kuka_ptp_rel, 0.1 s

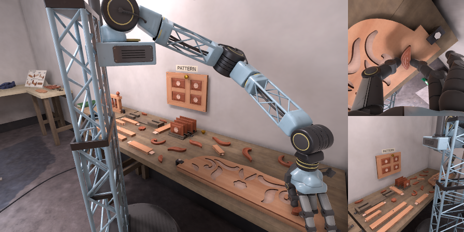R joints -3 111 -67 78 -68 -63 -165, 626 -431 33, 7 -3 -100, -19 -98 1, 22, tips 0 -25 176, 30 105 171, 0 20 178, -30 106 171. Torso joints 870. Camera 85 -830 584, 20 92 -35, 98 -22 -2

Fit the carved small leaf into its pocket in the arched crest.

PTP_REL {A1 0.33, A2 -0.25, A3 0.55, A4 -0.31, A5 -0.43, A6 0.57, A7 -0.10}
GRIP(6.9)
